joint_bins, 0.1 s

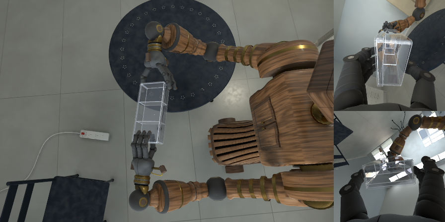R joints 37 30 93 106 -95 -111, 578 -196 1091, 6 97 -25, -86 18 47, 104, tips 0 -64 145, 23 78 145, 0 58 147, -23 78 145. L joints 47 0 72 95 -100 -37, 622 6 1096, -19 -98 0, -40 8 -91, 50, tips 0 37 145, 23 -30 147, 0 -30 146, -23 -30 146. Torso joints 668. Camera 554 118 1919, -2 -24 -97, -100 8 0

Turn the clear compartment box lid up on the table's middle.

119 135 133 128 130 114 181 128 128 128 128 128 128 128 128 128 128 128 128 120 124 131 125 129 113 70 128 128 128 128 128 128 128 128 128 128 128 128 128
